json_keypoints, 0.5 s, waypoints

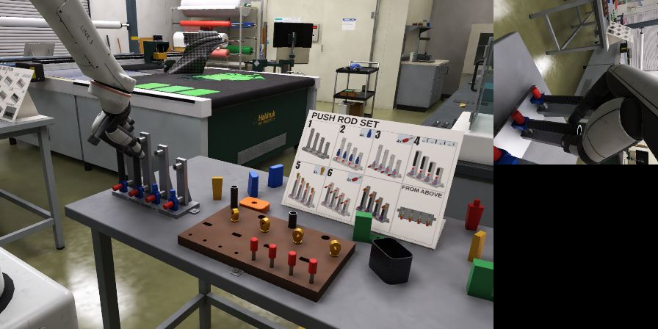R 630 292 129, 64 -2 -77, 0 100 -2, 9, tips 21 43 177, 23 83 178, 10 64 89, -14 61 80, -31 59 72. Base. Camera -53 -539 462, 79 51 -33, 55 -83 2
{"arm": {"points": [552.9, 294.4, 221.3, 629.6, 277.7, 129.3, 629.6, 307.0, 128.7], "thumb": [20.9, 42.9, 176.7], "index": [22.7, 82.7, 178.3], "middle": [9.5, 64.4, 89.0], "ring": [-14.5, 61.1, 79.5], "little": [-31.1, 59.3, 72.2]}, "base": [0.0, 0.0, 0.000]}

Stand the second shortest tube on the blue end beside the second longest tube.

{"arm": {"points": [534.7, 293.3, 237.1, 611.4, 267.6, 145.3, 611.4, 314.8, 144.3], "thumb": [21.1, 32.7, 176.8], "index": [21.1, 98.7, 178.4], "middle": [8.6, 62.8, 100.3], "ring": [-14.2, 57.6, 88.4], "little": [-30.0, 55.6, 81.2]}, "base": [-0.1, -0.2, 0.000]}
